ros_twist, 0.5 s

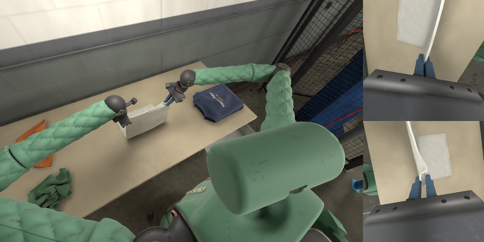R 659 -146 1074, 21 47 -86, 97 0 24, 13. L 657 113 1075, 24 -14 -96, -97 0 -25, 3. Base. Camera 113 201 1828, 43 -38 -82, -56 -83 9

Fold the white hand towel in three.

right_twist: {linear: {x: -0.146, y: -0.001, z: -0.139}, angular: {x: 0.01, y: 0.08, z: 0.01}}
right_gripper: {position: 0.006}
left_twist: {linear: {x: -0.145, y: 0.000, z: -0.141}, angular: {x: -0.01, y: 0.08, z: 0.00}}
left_gripper: {position: 0.000}
cmd_vel: {linear: {x: 0.000, y: 0.000}, angular: {z: 0.000}}
